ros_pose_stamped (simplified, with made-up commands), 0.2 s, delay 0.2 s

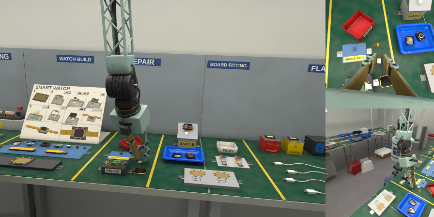R 583 448 35, 11 43 -90, 97 -25 0, 27. Base. Camera 749 -427 432, -9 97 -22, 99 10 4
pose: {position: {x: 0.5834, y: 0.4481, z: 0.0348}, orientation: {x: -0.770, y: -0.596, z: -0.178, w: 0.138}}
gripper: {position: 0.0271}
base: {forward: 0.0000, left: 0.0000, turn_left: 0.000}

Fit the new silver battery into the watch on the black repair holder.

pose: {position: {x: 0.5834, y: 0.4473, z: 0.0289}, orientation: {x: -0.770, y: -0.597, z: -0.178, w: 0.137}}
base: {forward: 0.0001, left: 0.0000, turn_left: 0.000}
